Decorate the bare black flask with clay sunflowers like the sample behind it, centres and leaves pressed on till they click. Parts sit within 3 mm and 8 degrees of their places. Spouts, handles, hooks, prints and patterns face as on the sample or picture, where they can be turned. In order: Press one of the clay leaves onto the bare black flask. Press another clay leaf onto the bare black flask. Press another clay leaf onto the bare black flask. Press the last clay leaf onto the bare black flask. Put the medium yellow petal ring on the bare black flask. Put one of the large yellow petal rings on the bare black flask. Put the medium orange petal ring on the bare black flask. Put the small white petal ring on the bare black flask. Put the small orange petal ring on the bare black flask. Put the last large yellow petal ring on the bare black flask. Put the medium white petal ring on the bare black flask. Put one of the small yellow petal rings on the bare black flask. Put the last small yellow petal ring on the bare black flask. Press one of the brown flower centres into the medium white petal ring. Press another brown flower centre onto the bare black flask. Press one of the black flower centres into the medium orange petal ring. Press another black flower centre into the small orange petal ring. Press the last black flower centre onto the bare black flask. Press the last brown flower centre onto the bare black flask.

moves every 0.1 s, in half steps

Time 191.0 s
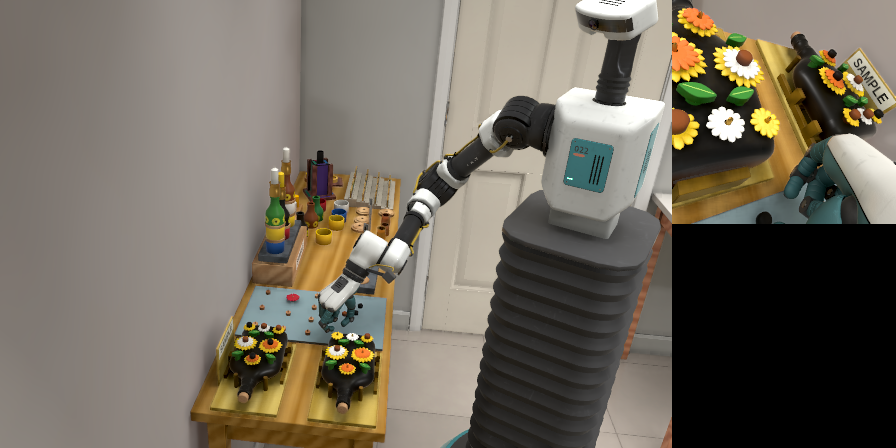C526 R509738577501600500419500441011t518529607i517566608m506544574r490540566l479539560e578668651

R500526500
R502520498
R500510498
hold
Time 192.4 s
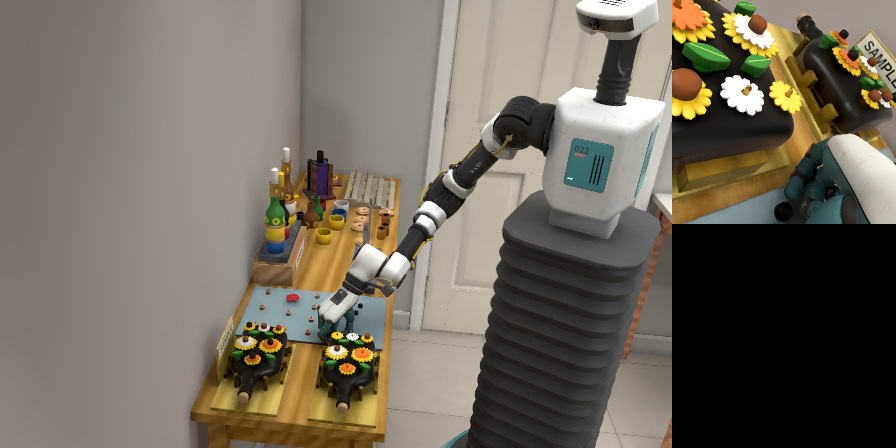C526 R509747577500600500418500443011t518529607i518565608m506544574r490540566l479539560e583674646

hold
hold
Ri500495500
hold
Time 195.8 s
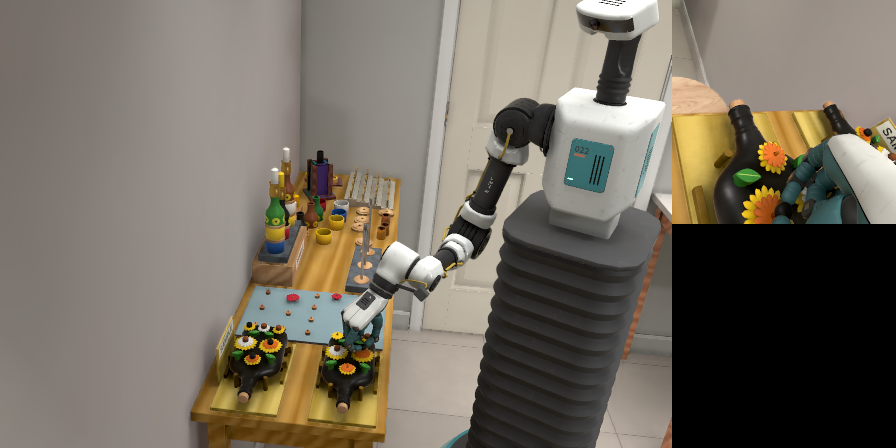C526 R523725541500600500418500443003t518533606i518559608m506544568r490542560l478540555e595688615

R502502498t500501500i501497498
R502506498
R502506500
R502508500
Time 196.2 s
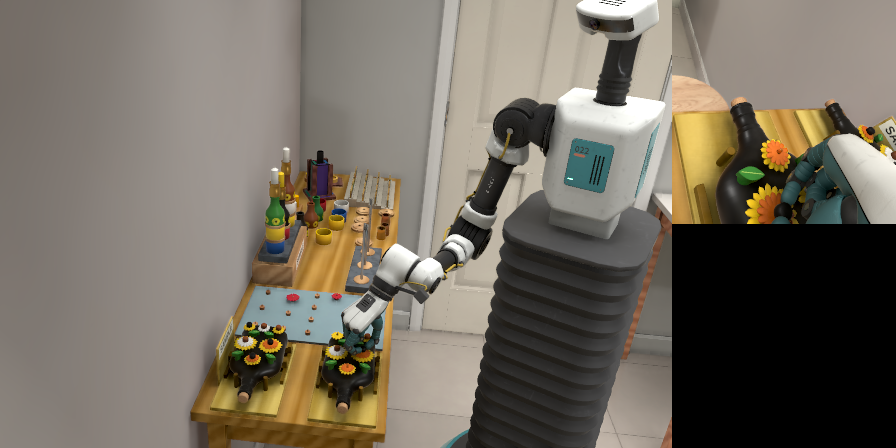C526 R523727541500600500418500443004t518533607i519559607m506544568r490542560l478540555e595688615

R502506498
R502504498
hold
hold
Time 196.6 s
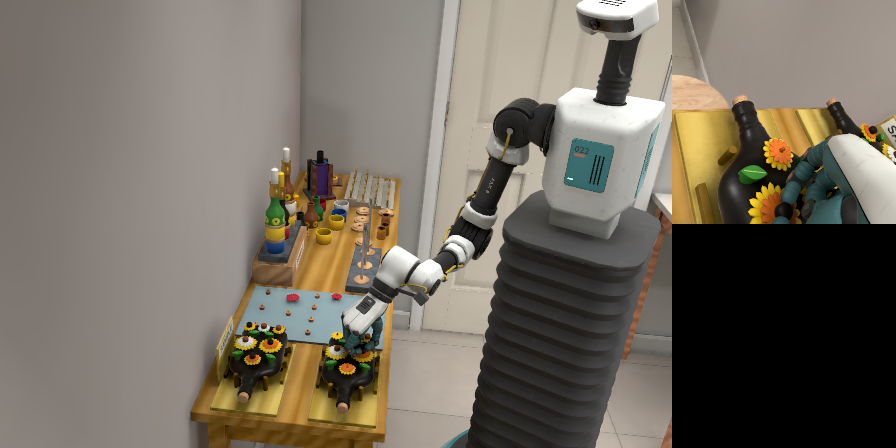C526 R523728541500600500418500443004t518533607i519559607m506544568r490542560l478540555e595689614

Ri500499500
Rt500500501i500499500
Rt500498500i500502500
Rt500495501i500504499
Ri500503500
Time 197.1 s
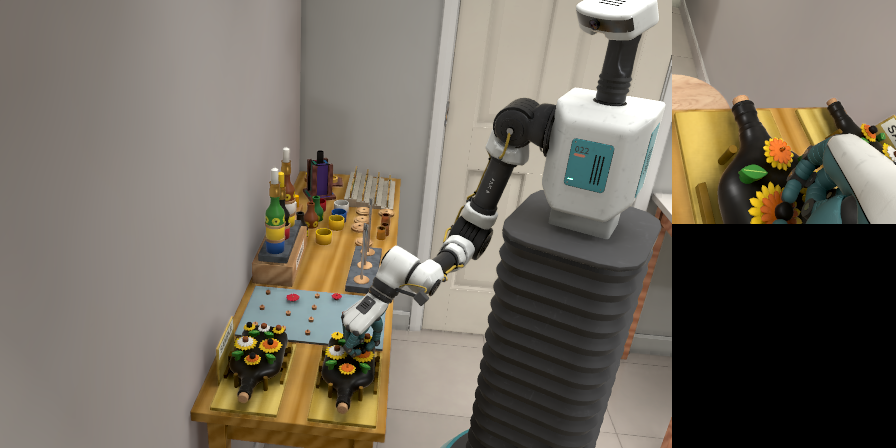C526 R523728541500600500418500443008t518530607i519561607m506544568r490542560l478540555e595689614

Rt500499500i500503500m500500501
Rt500501499i499502500m500500502r500500502l500500502
hold
R500492498m500500502
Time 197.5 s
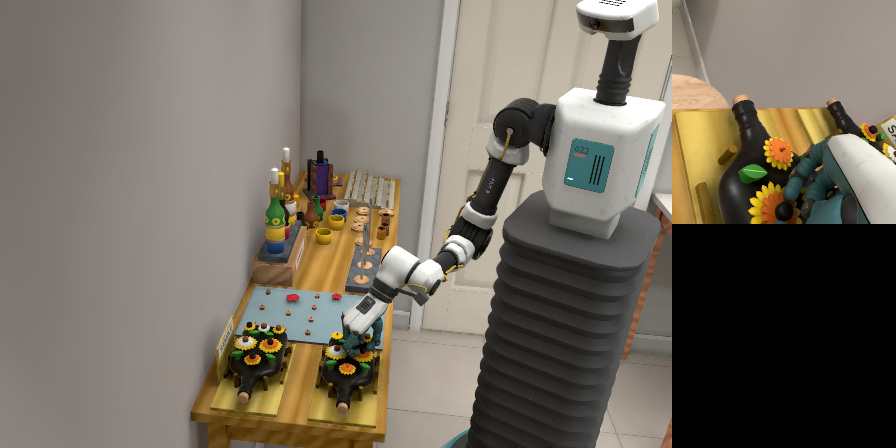C526 R523728541500600500418500443010t518530607i518564607m506544570r490542562l478540556e595689614

R500484498m500500503r500499503l500500502
R500478500t500505500i501496501m500500505r500499504l501499503
R502480500
R502486500i500496501m500500502
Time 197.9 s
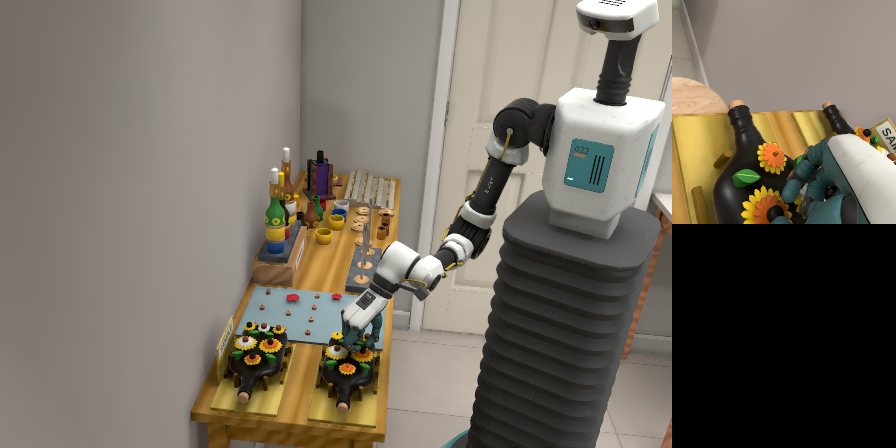C526 R523725541500600500418500443004t518534607i519561608m506544574r490541566l479539559e595688615

Rt500502500i500495500
R500498498i500495500
Rt500497500i501494500
R502504498i501495500
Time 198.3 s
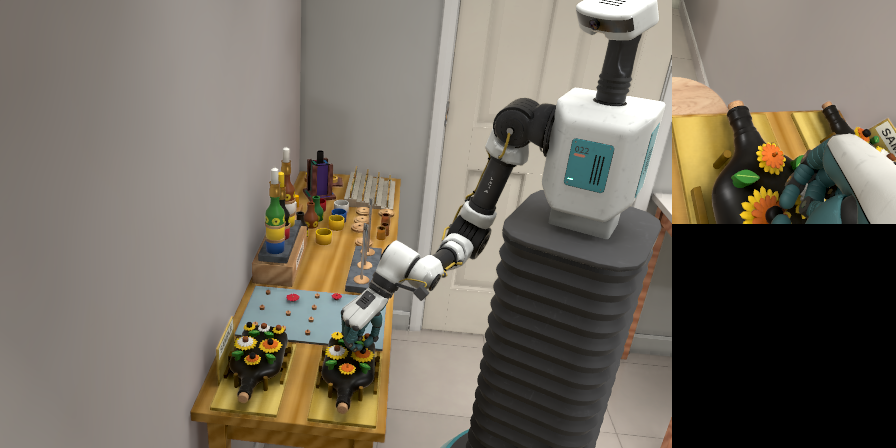C526 R522725541500600500418500443000t518534607i519556608m506544574r490541566l479539559e594688615

R502506498t500499499i500499499
R502512498t500506498i500496497m500500499r500500499l500500499
R500516500t501512495i502492495m500500497r500500497l500500498
R500520500t501514493i502490494l500500497
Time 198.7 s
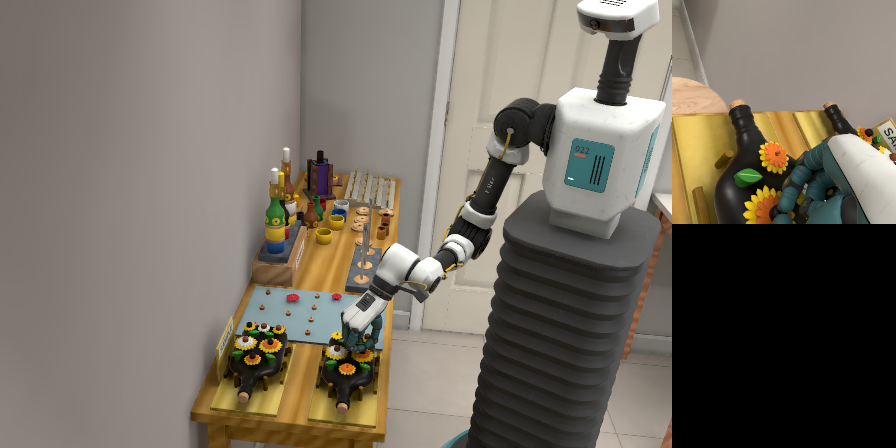C526 R522726541499600500418499443000t518536605i521549604m506544572r490541564l479539558e595688614

R500528502t501510496i500495498m500500497r500500497
R498530500t500505499i498501502m500500497r500500497l501500498
Rt501502501i499503504m500500497l500501498
Rl500501499
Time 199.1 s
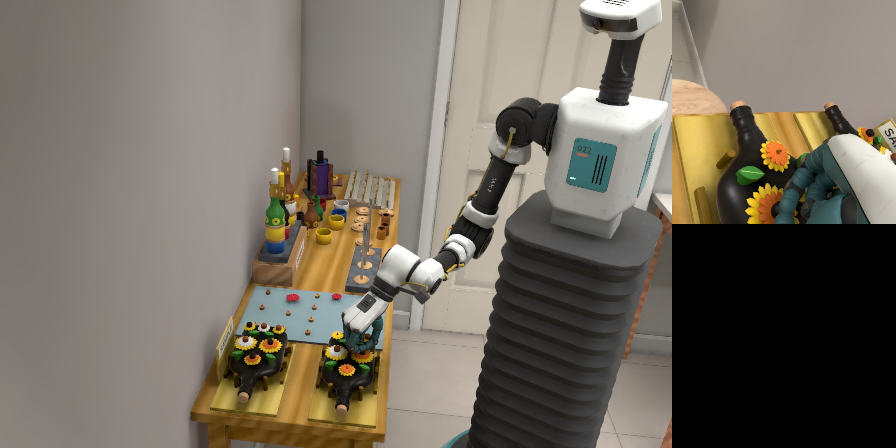C526 R523727540499600498418498443000t518536604i520548602m506544569r491541561l479540555e595688614

hold
Rt500502501m500500501r499500501l500500501
hold
R500524504
R500504504t500500502i499507505m500500502r500500501l501500501
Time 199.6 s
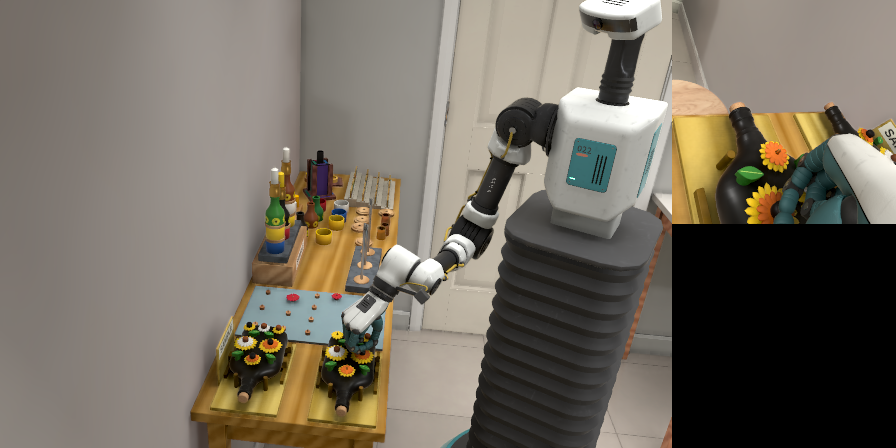C526 R523727540499600498418498443000t518536604i521548602m506544569r490541562l478540556e595688614

R502484504t500495503i498513505m500500502r500500502l500500502
R500476508502502498500t499493502i497516505m500500502
R504474514500504500500t500493501i498512502m500500504r500500502l500500502
R505482530500508500500t500496500r500500502
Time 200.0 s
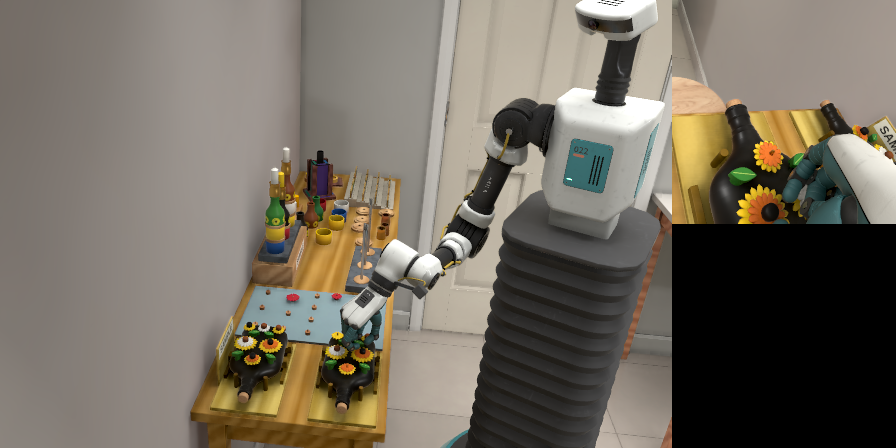C526 R522724542500600500417500444009t517530607i518563607m506543572r490541564l478540558e594688617

R505488544500514500500r500500502
R505496564502520500500
R505502580502524500500l501499501
R504510592500526500500
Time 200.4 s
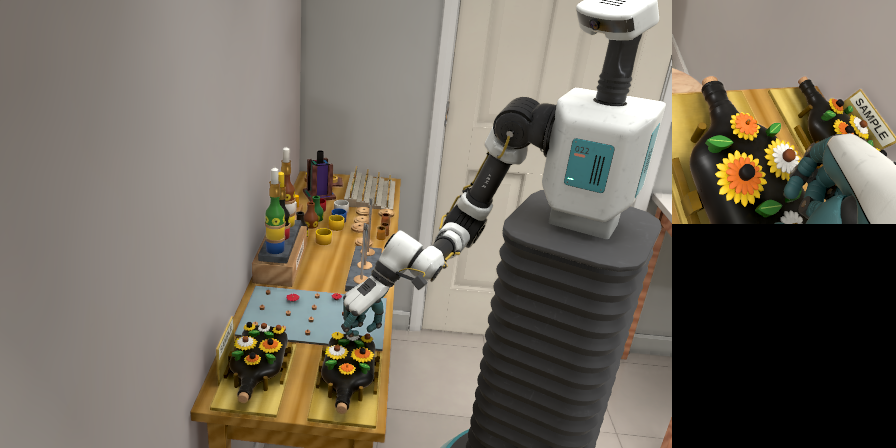C526 R523723554500600500411500455011t518528606i518565608m506544575r490541566l478540559e593685629

R506514600500528500500
R506518602500530500500
R506520602502530500500
R506524600502530500500
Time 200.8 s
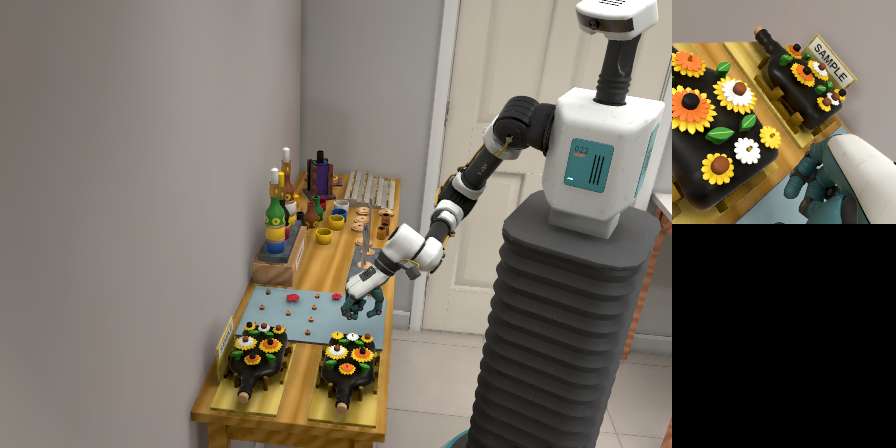C526 R524726572500600500404500471011t518528606i518565608m506544575r490540566l479539560e591674650

R504526600500530500500
R504530602500530500500
R504530602500530500500
R506530594500528500500
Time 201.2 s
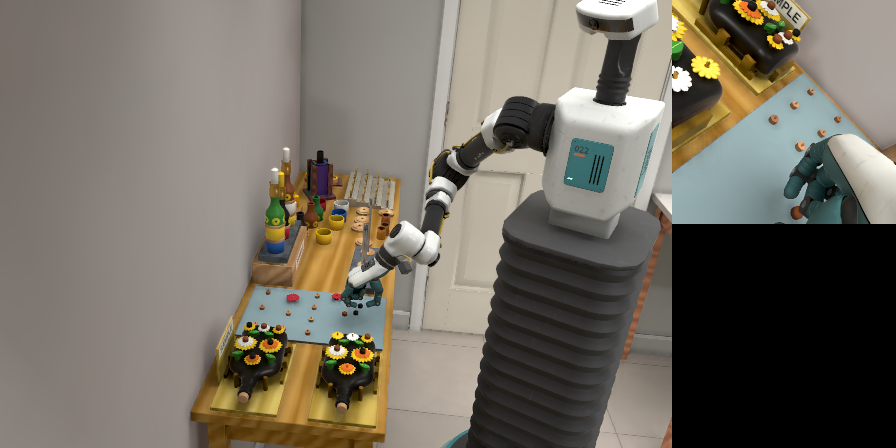C526 R525733596500600500400500494011t518528606i518565608m506544575r490540566l479539560e588660665

R504528586500526500500
R503526572502522500500
R503524556502518500500
R503522534500512500500
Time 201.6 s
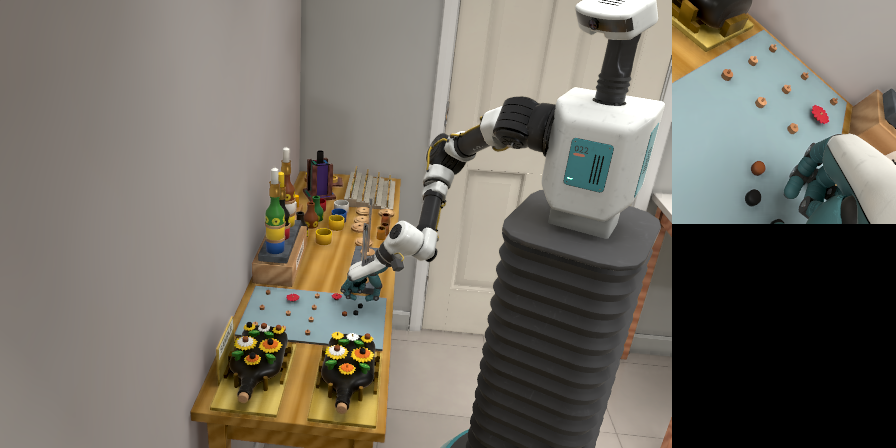C526 R526738610500600500400500508011t518528606i518565608m506544575r490540566l479539560e586652671

R504522522
R500516508502502500500
R500510500
R500504496
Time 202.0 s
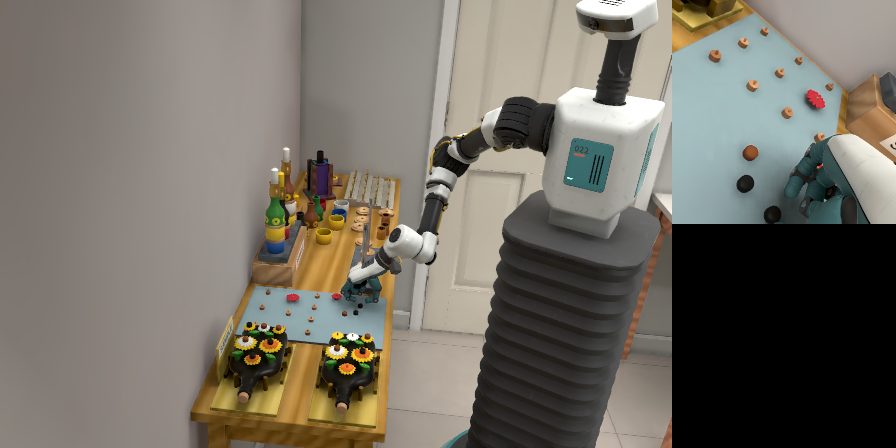C526 R526743614500600500401500512011t518528606i518565608m506544575r490540566l479539560e589654670

hold
hold
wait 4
R500498496
hold
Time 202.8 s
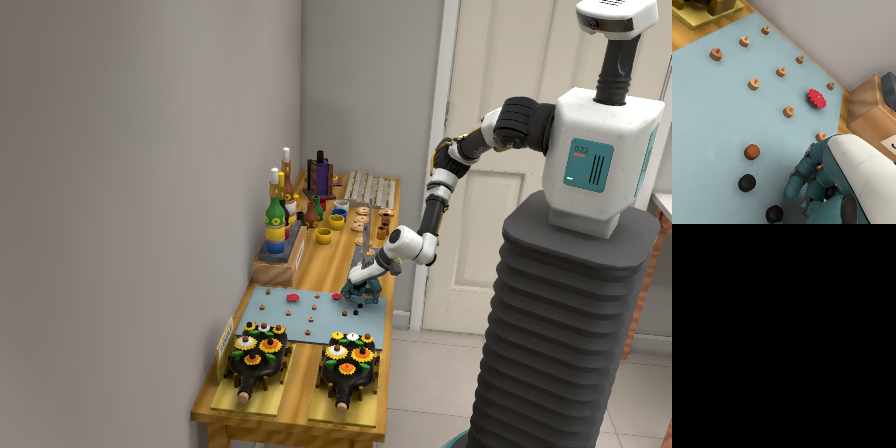C526 R526743614500600500401500512011t518528606i518565608m506544575r490540566l479539560e590655670

hold
hold
R500508498
R500518498500502500500
R500518498
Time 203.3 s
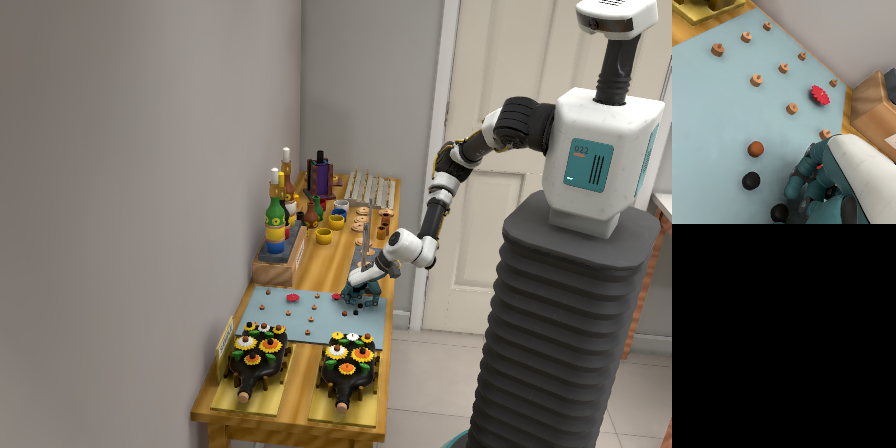C526 R526746614500600500401500513011t518528606i518565608m506544575r490540566l479539560e591657669

R500512498
hold
hold
Rt500505500i500496501
hold
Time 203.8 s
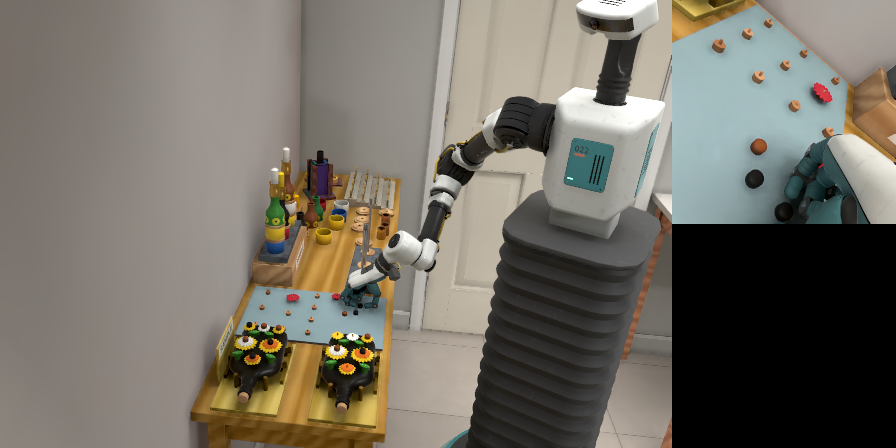C526 R526747614500600500401500513011t518528606i518565607m506544575r490540566l479539560e593659668

R502500498i500496501
Ri501495500
Rt500501500
Rt500502500i500496500
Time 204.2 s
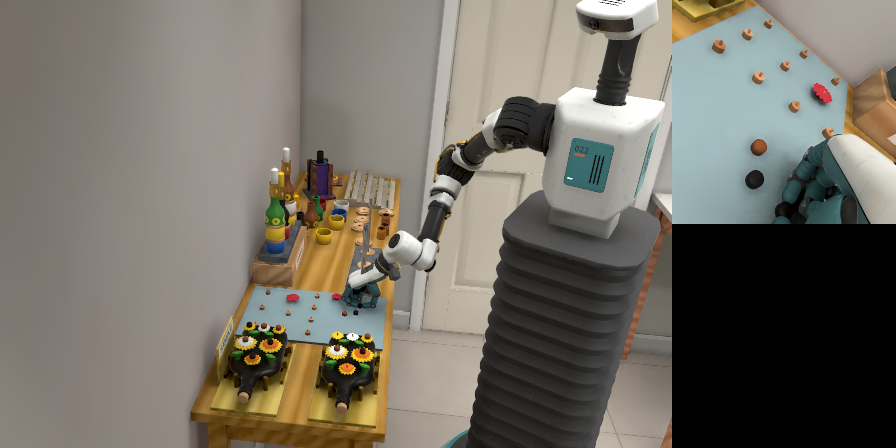C526 R526747614500600500401500513004t518533606i518560608m506544575r490540566l479539560e593659668

Rt500499499i500499499m500500499
Rt500502498i500498498m500500497r500500497l500500498
Rl501500497
Rt501504498i501497499m500500497r500500497
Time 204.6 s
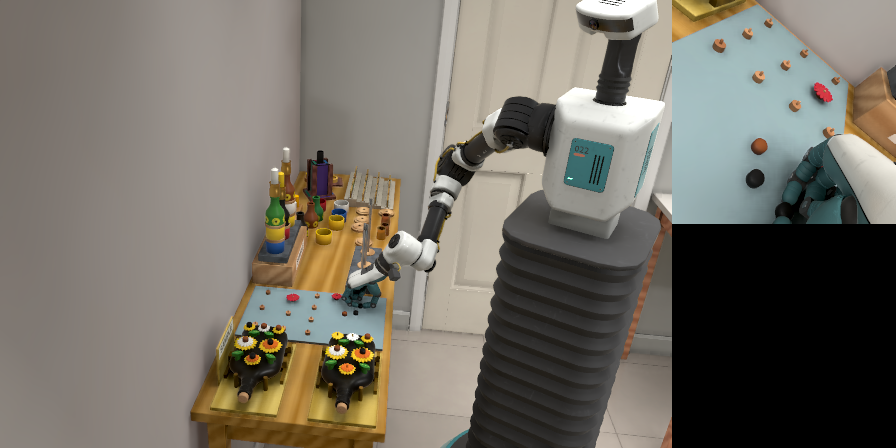C526 R526747614500600500401500513004t517533606i518559606m507544573r490540564l479539558e593659667

Rm500500497r500500497l501501497
R500490498i500496500m500500497
R500482496t500503499m500500497r500500497l500500498
R500472490m500500497r500500497l500500498
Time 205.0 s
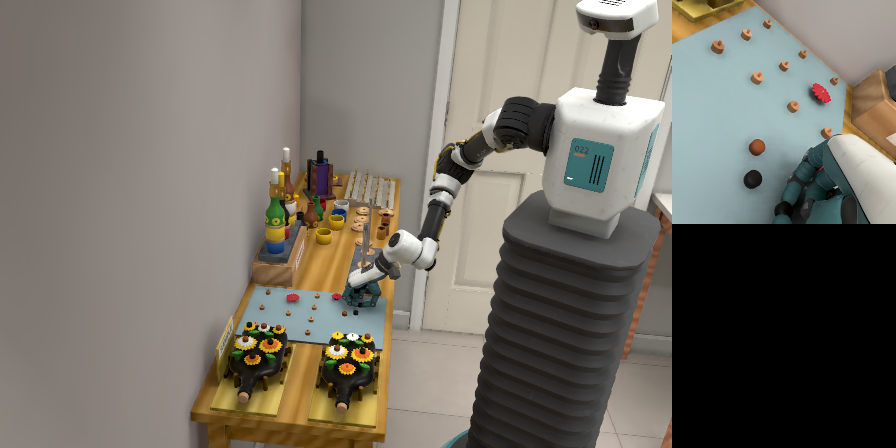C526 R526746614500600500401500513003t518534605i518559607m507544569r490540561l479540555e592658668

R498466482
R497460468t500504499i501495498m500500497r500501497l500501498
R493456450
R491454430m500500497l500501498
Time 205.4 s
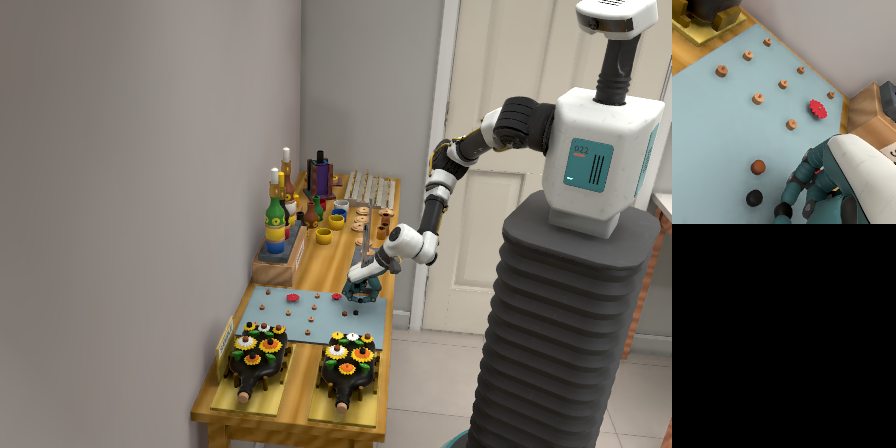C526 R525738609500600500401500513003t517534606i518558608m507544565r490541558l479540552e588656668

R490454414
R488456402m500501498r500501499l500501499
R486456396
R486458392
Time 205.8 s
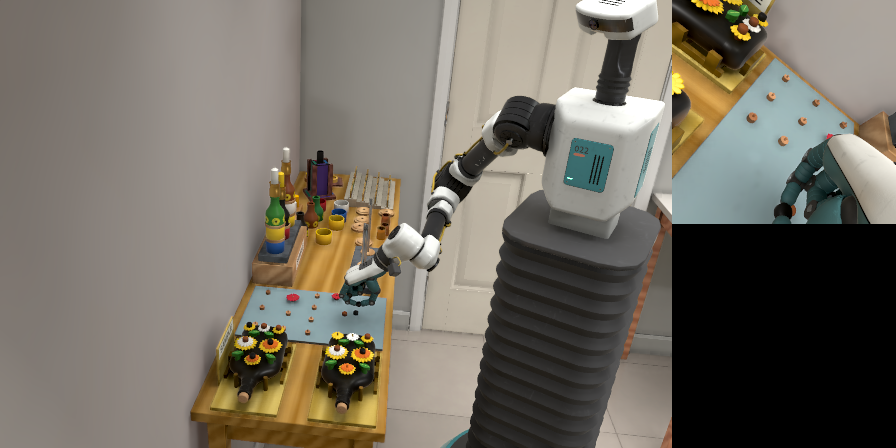C526 R522730591500600500401500513003t517534606i518558608m507545563r490542556l478542551e590670655

R486460390t501504498r499501499
R486466392
R486470390
R488476392
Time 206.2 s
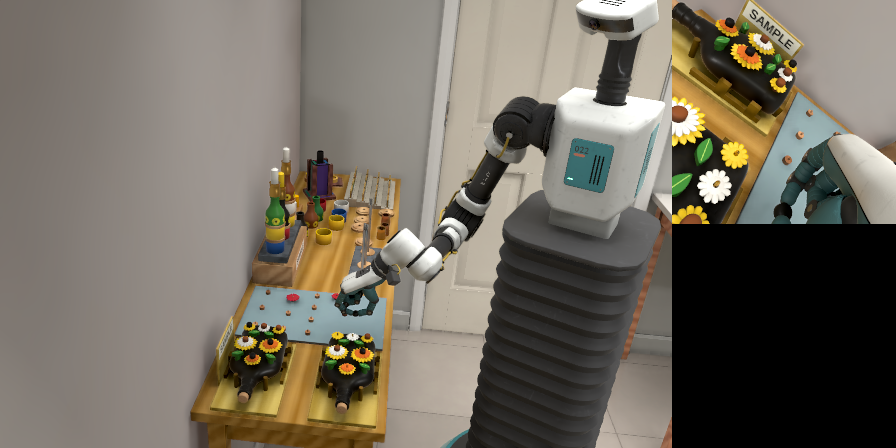C526 R519723569500600500401500513003t518534606i518558608m507545563r490542556l478542551e594685628

R488482394
R486488392
R486494394
R488498400
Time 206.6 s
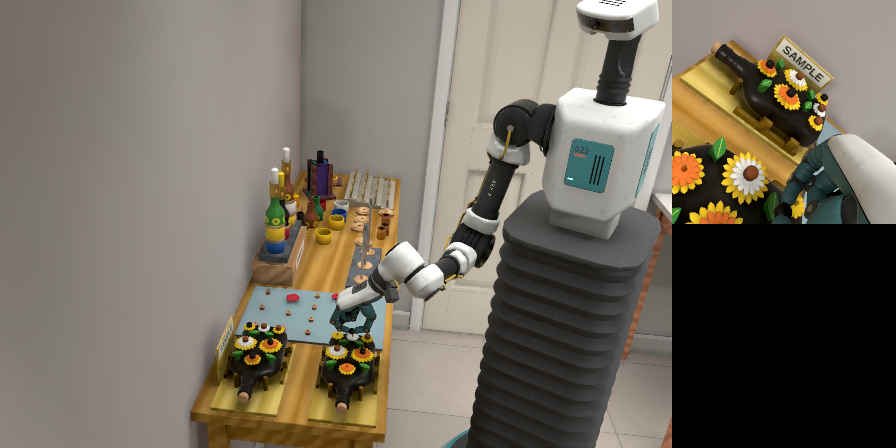C526 R516721547500600501401500513003t518534606i518558608m507545563r489542556l478542551e595689601

R490502410
R491504424
R495506440
R497506460
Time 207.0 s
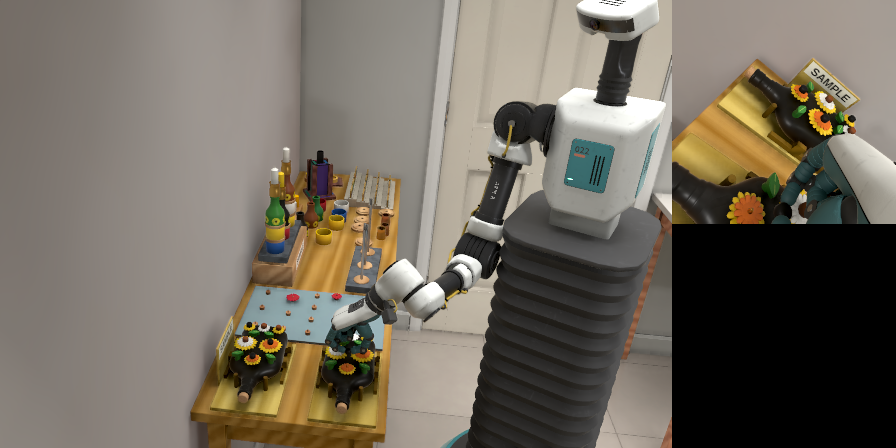C526 R514722531501600501401500513003t518534606i518558608m507545563r489542556l478542551e594686585

R498508478
R500508490
R502506496
hold
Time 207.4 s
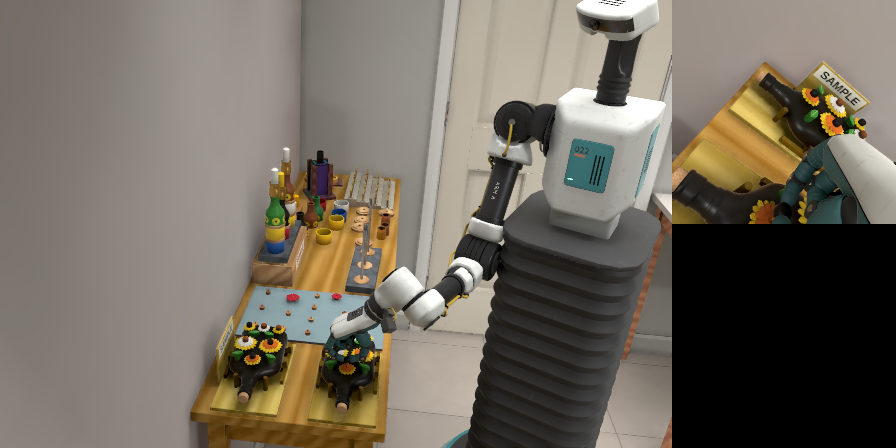C526 R513724528500600501401500513003t518534606i518558608m507545563r489542556l478542551e594685582

hold
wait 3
R504496502
R504496504
hold
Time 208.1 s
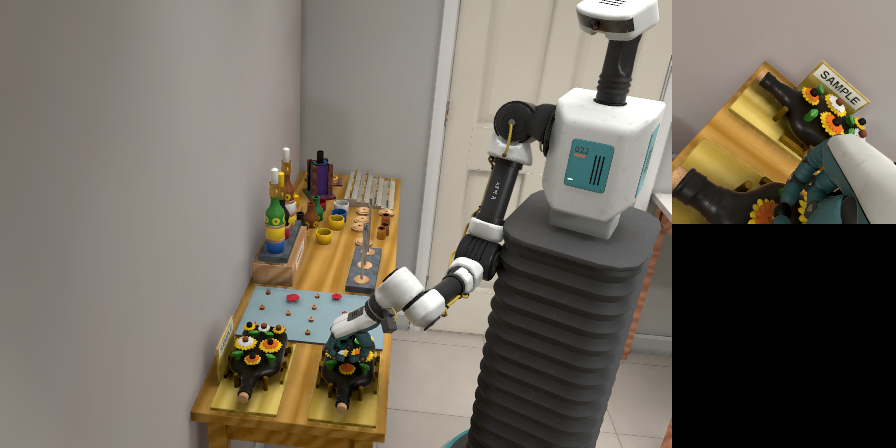C526 R514724528500600500401500513003t518534606i518558608m507545563r489542556l478542551e594686583

hold
hold
R502504500
R502512500
R502514500
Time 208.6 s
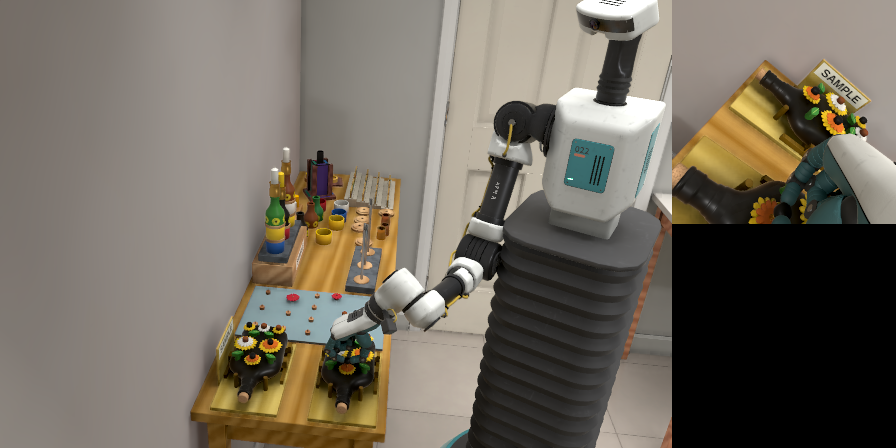C526 R514726529500600500401500513003t518534606i518558608m507545563r489542556l478542551e594686583

R502510500
R502506500
R502506500
hold
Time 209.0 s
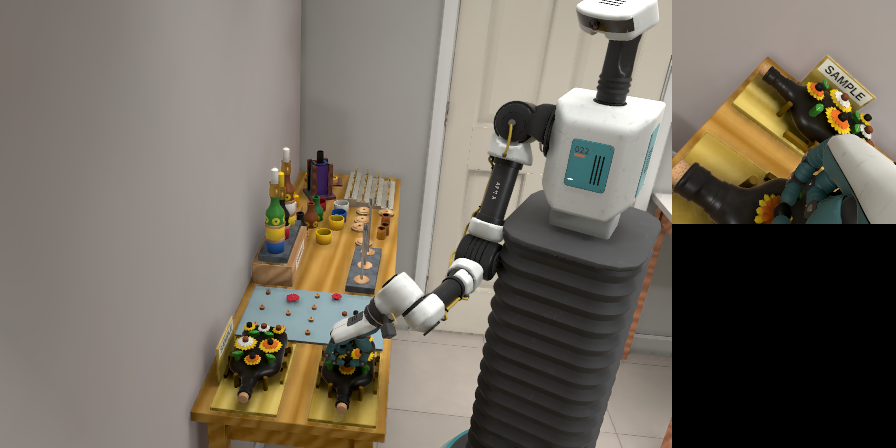C526 R514728529500600500401500513003t518534606i518558608m507545563r489542556l478542551e594686583

hold
R502498500
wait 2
Rt500502499i500498499
Rt500499500i500499500
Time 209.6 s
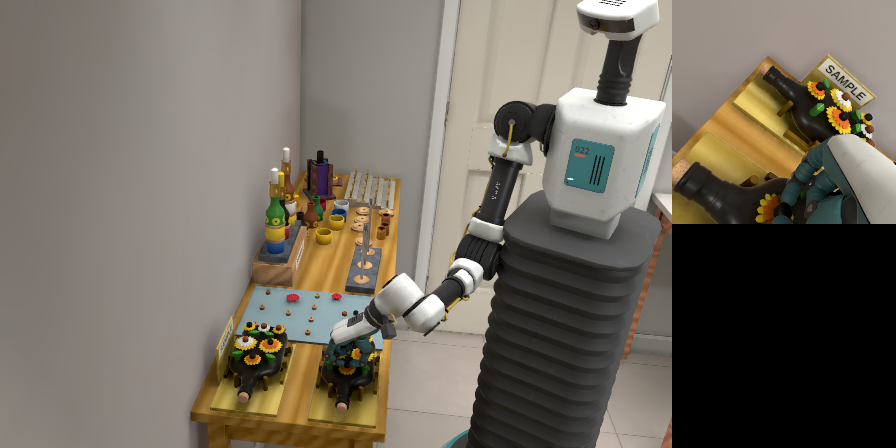C526 R514728529500600500401500513003t518534606i518558608m507545563r489542556l478542551e594686583

Rt500498500i500502500
Rt500496501i500504500
Rt500497500
hold
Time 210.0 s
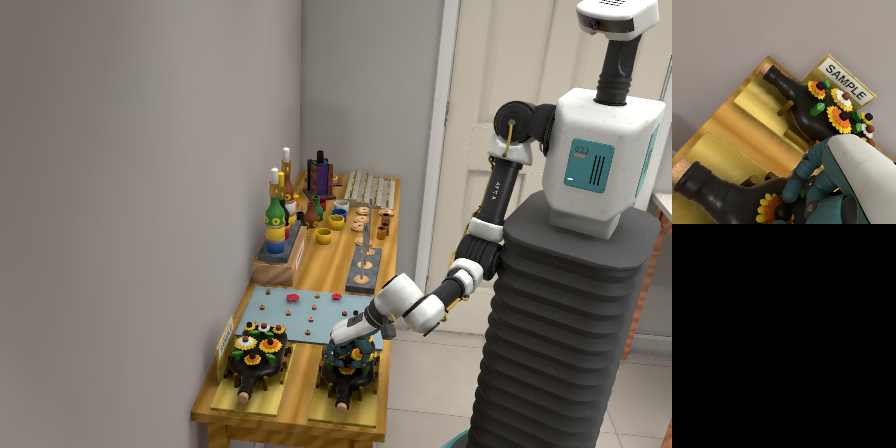C526 R514728529500600500401500513009t518530607i518562608m507545563r489542556l478542551e594686583

Rt500501500i500502500m500499505r500500503l501498502
Rt500501500m500498507r500499504l501498505
R502492500m500498508r500498507l500499504
R502484500i499500500m500500506r500500504l500499503
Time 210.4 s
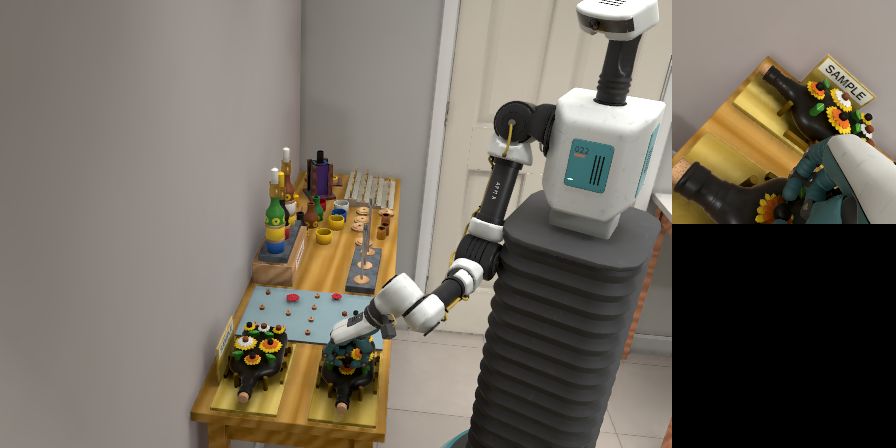C526 R514728529500600500401500513008t518530607i518563608m507542570r490541561l478540555e594686583

R502478500t500505500i500495500m500501505r500499506l500499505
R502478496l501499504
R500484496i501495500
R500492496i501495500
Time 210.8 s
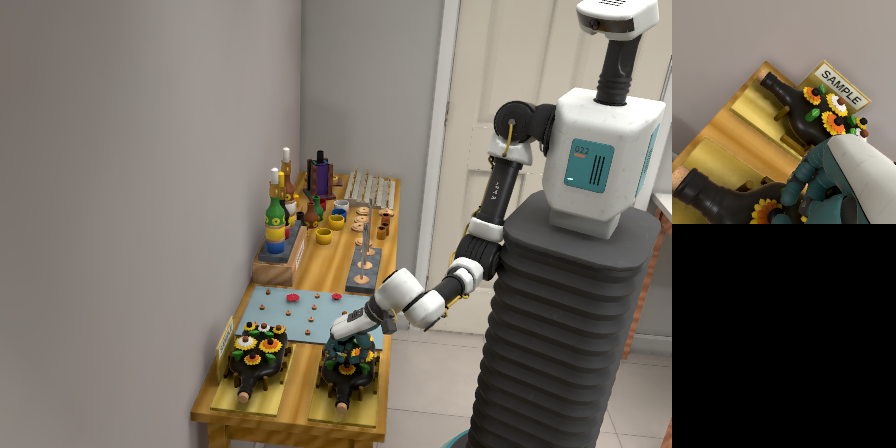C526 R514725528500600500401500513001t518535607i519558608m507544574r490540566l479539559e594686583

R502498500t499501500i500495500
R502502500t499497500i500495500
R502504500t500498500
R502506502t501503498i501496498m500500499r500500499
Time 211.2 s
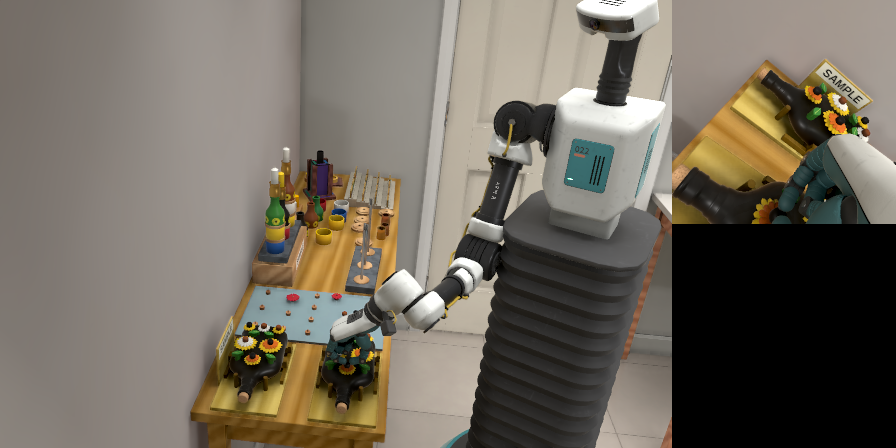C526 R513726528500600500401500513000t517534607i519553608m507544574r490540566l479539559e594686583

R504508504t500504500i500497500m499500500r501500500
R504516508t500505500
R504524510i500500501
R504530514500500500500t500504501
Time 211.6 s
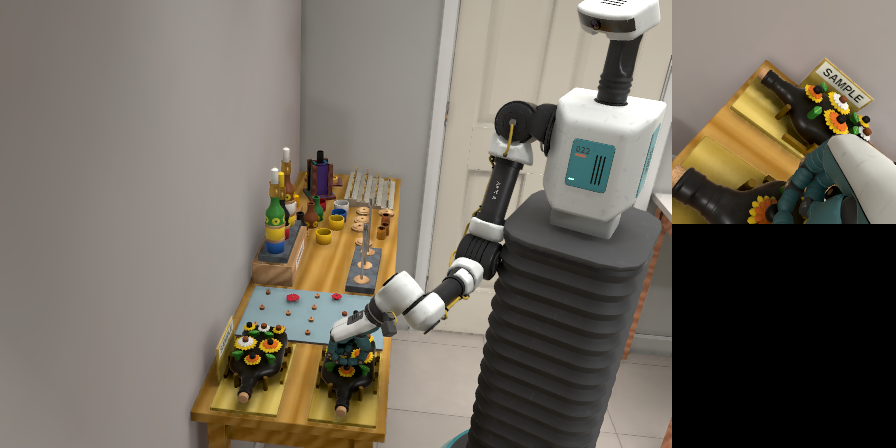C526 R513727529499600499401499513000t518538605i520551606m506543574r491540566l479539559e594686584

R506534514r499500500
Rt499503501
R504530514504500496500
hold
hold
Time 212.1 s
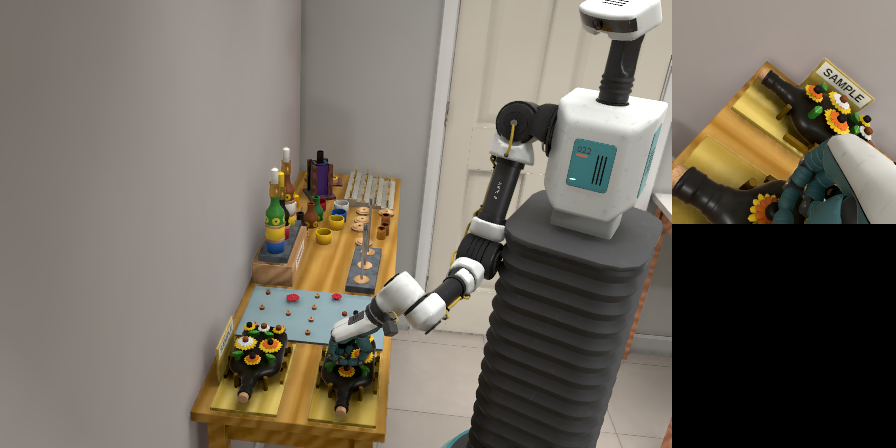C526 R514727529498600498401498512000t519538605i520551606m506544574r490540566l479539559e594686585

R502506504t499499501
R502484498t499497502i499503503
R500474500t499493503i498510502
R504472510500502500500t500491500i498513500
